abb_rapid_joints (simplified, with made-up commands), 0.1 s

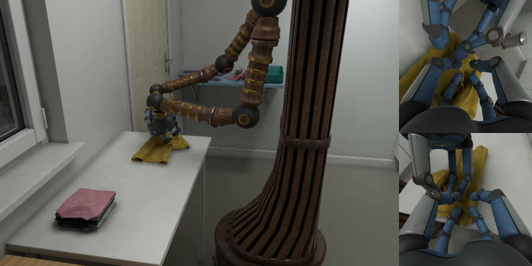R joints 41 35 -74 61 95 -79 42, 613 -40 837, -25 82 -52, 69 -23 -69, 36, tips 0 -29 179, 29 0 178, 0 27 179, -29 0 179. L joints -8 3 -2 95 38 -91 104, 548 -11 835, -1 -62 -79, 3 -79 62, 33, tips 0 27 179, 26 0 179, 0 -26 179, -26 0 179. Torso joints 509. Base. Camera 82 1592 1521, 17 -91 -38, -98 -18 -1
T_ROB_R: MoveAbsJ [40.6,34.9,-74.4,61.1,95.0,-79.2,42.2], v10, fine, tool0;
T_ROB_R: g_MoveTo 35.9;
T_ROB_R: Set_thumb [0.0,-28.7,178.9];
T_ROB_R: Set_index [28.6,-0.1,178.4];
T_ROB_R: Set_middle [-0.1,26.8,178.5];
T_ROB_R: Set_ring [-28.7,0.2,179.1];
T_ROB_L: MoveAbsJ [-7.6,2.5,-1.9,95.5,37.7,-91.2,103.8], v10, fine, tool0;
T_ROB_L: g_MoveTo 32.6;
T_ROB_L: Set_thumb [0.0,26.5,179.2];
T_ROB_L: Set_index [26.0,-0.1,178.8];
T_ROB_L: Set_middle [0.0,-25.7,178.9];
T_ROB_L: Set_ring [-26.0,0.0,178.7];
Set_torso [509.1];
Set_base [0.0,0.0,0.0];

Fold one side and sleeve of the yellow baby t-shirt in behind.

T_ROB_R: MoveAbsJ [39.6,35.1,-73.9,59.4,95.8,-79.4,41.3], v80, fine, tool0;
T_ROB_R: g_MoveTo 60.2;
T_ROB_R: Set_thumb [0.0,-29.4,178.7];
T_ROB_R: Set_index [28.2,-0.1,178.6];
T_ROB_R: Set_middle [-3.1,51.7,184.3];
T_ROB_R: Set_ring [-29.1,0.3,178.8];
T_ROB_L: MoveAbsJ [-7.6,2.5,-1.9,95.4,37.7,-91.1,103.8], v20, fine, tool0;
T_ROB_L: g_MoveTo 34.6;
T_ROB_L: Set_thumb [0.0,26.7,179.1];
T_ROB_L: Set_index [26.8,0.0,179.0];
T_ROB_L: Set_middle [0.3,-27.9,179.1];
T_ROB_L: Set_ring [-26.1,0.1,178.7];
Set_base [0.0,-0.2,0.0];
